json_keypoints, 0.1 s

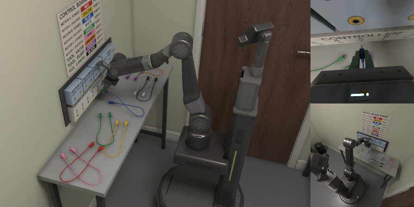R 616 -7 108, 44 0 -90, -1 -100 0, 13. Base. Camera -84 1382 1177, 22 -77 -60, -96 -29 1
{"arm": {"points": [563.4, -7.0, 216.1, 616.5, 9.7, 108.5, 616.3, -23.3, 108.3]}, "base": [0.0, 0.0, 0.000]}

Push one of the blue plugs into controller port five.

{"arm": {"points": [565.6, -7.0, 216.5, 618.6, 3.3, 108.8, 618.5, -17.0, 108.7]}, "base": [0.1, 0.2, 0.000]}
